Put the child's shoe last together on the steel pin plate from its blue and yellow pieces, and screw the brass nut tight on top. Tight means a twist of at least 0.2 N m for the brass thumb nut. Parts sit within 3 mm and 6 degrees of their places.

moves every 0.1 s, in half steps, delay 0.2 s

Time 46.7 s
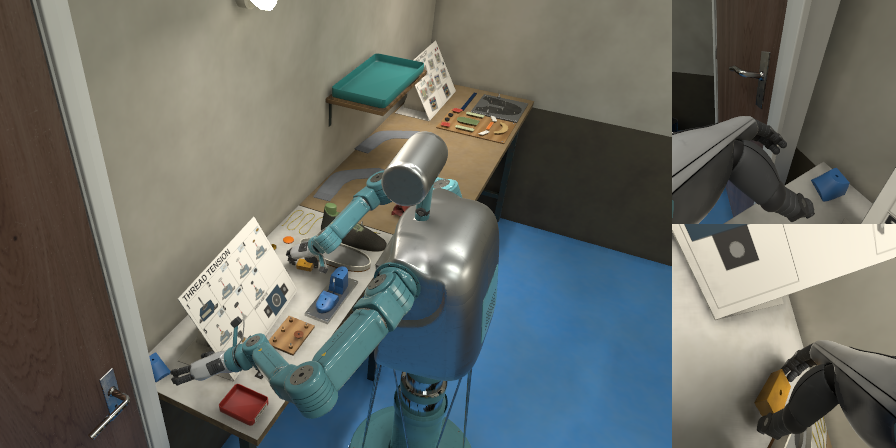C536 R480845667512589543404500527057t515511625i521583625m505582626e546780691 L409819527441560554570503572078t515500624i521407626m504407625e492764465

R500500500t500505500i500498500m500499499
Rt501516498i500494499m500497498
Rt502528495i500489497m500494498
R500496500t502528495i500485497m500491498
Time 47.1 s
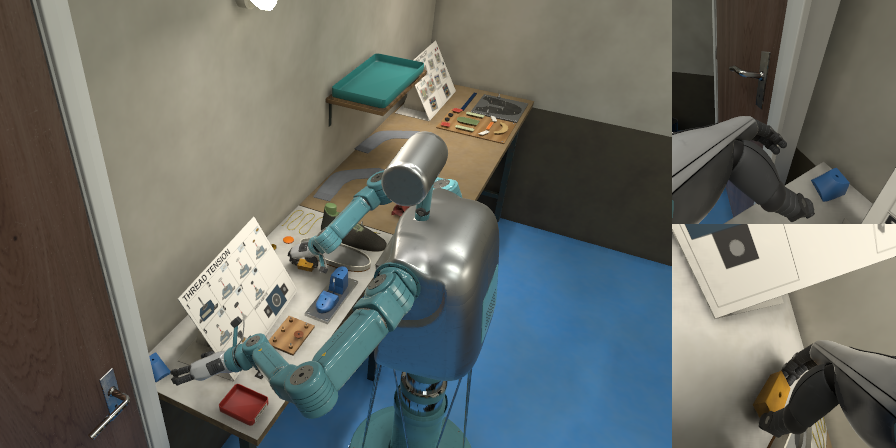C536 R480845667512589543404500527051t515511625i521576626m504577625e546780691 L409819527441560554570503572078t515500624i521407626m504407625e492764465

R500472498500496500500t502528494i500482496m500489497
R503448496500492500500
R507446493500478500500
R510456489500462500500m500489498
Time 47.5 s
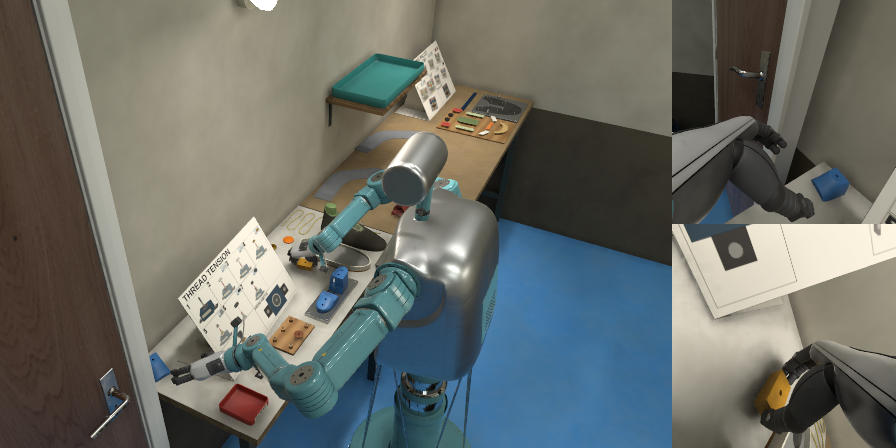C536 R480841667511589544403500525048t515514624i521577625m504578625e547777693 L409819527441560554570503572078t515500624i521407626m504407625e492764465

R510468487500454500500e534466531
R512476488500454500500e536468530
R512480488500454500500e539472526
R512482488500452500500
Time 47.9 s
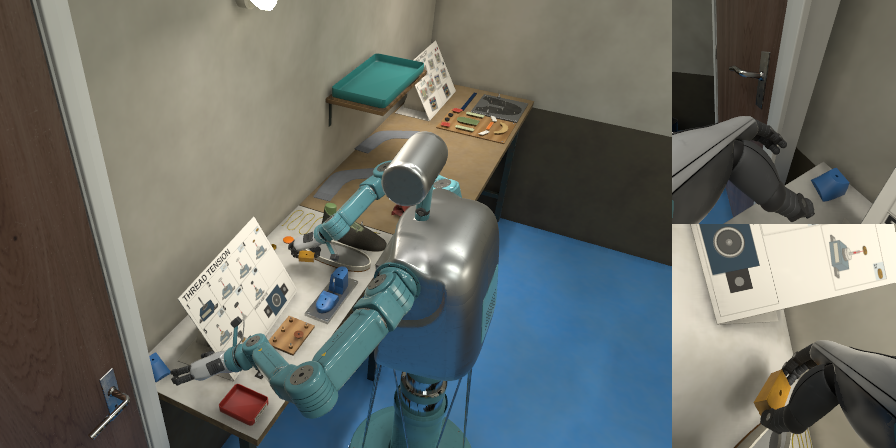C536 R481832665499589545400500498048t515514624i521577625m504578625e553771699 L409819527441560554570503572078t515500624i521407626m504407625e492764465

R514484486500452500500
R514484486500454500500
R514486486500454500500
R515488484498454498500
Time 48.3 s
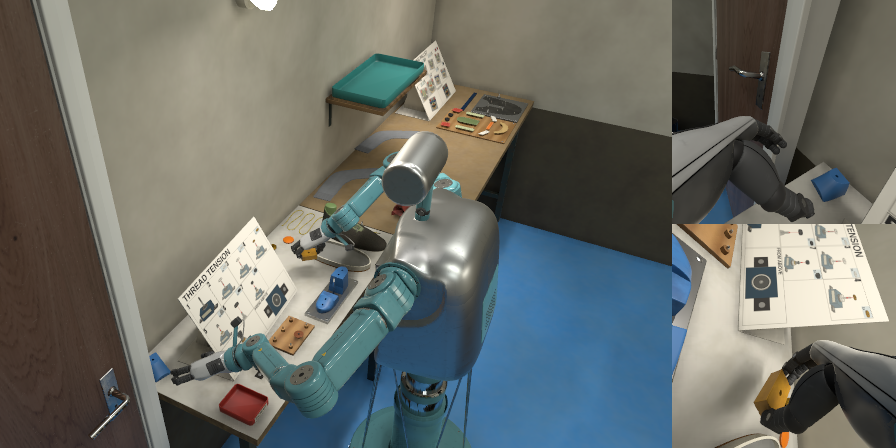C536 R483829662485589543406500467048t515514624i521577625m504578625e560767703 L409818527441560554570503572078t515500624i521407626m504407625e492764465

R515488484498452498500
R515488484500452500500e525466512
R515492484500454500500e515464508
R515492484500454500500
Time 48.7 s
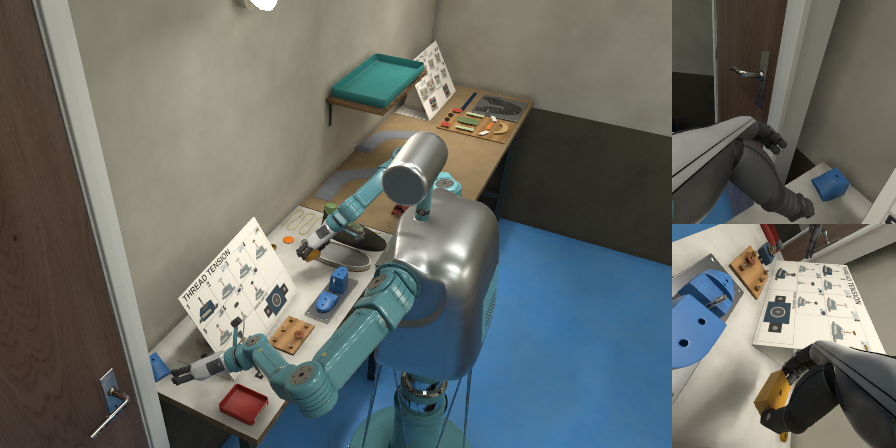C536 R486826658470589534426500433048t515514624i521577625m504578625e569760707 L409819527441560554570503572078t515500624i521407626m504407625e492764465

R514492486500452500500
R515494484500452498500
R513494484500454498500e486458496
R512494486500456500500e494486497
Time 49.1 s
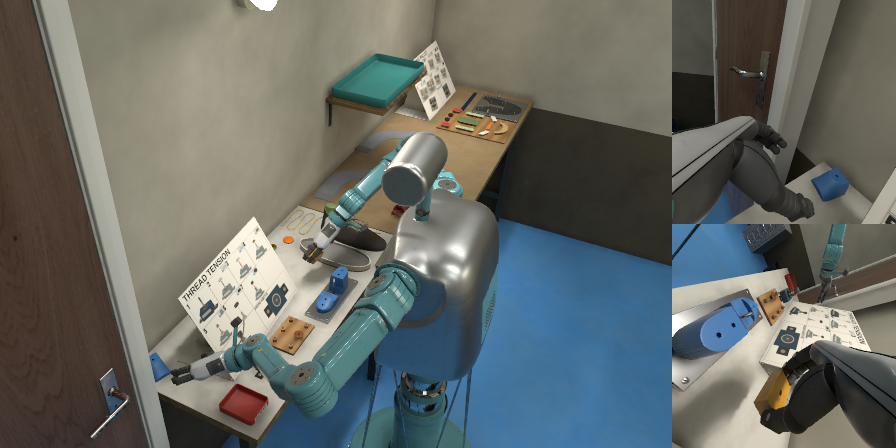C536 R489824655461589523450500414048t515514624i521577625m504578625e570754708 L409818527441560554570503572078t515500624i521407626m504407625e492764465

R512494486500454500500e502514500
R515494484500452498500
R515492482498452500500
R513494482498452500500
